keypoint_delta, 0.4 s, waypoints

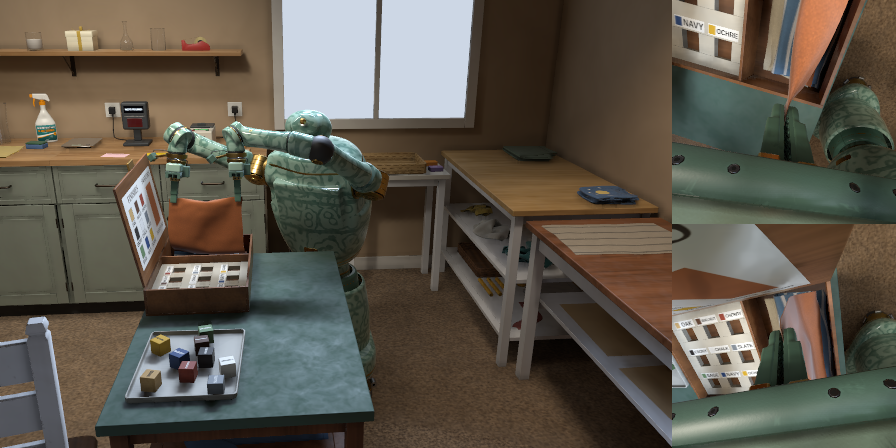R -538 599 1935, -9 97 -20, -10 20 98, 3. L -327 599 1953, 2 98 -19, -10 19 98, 3. Base. Camera 834, 0 33 94, 100 -1 0

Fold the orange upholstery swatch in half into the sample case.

R505533453499504514498501523 L505533453498502524498505514 B500500500
